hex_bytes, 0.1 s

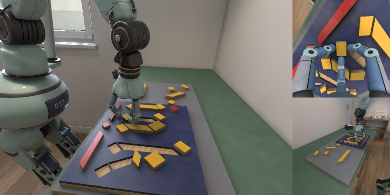R -55 278 439, -7 99 10, 99 6 11, 31, tips 0 -25 147, 21 12 146, -18 11 146. Base. Camera 324, 1 43 90, 100 -2 0

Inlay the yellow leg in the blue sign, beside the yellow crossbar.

8037FE7E0800800800C4A8008008008008008007F2806802800800800
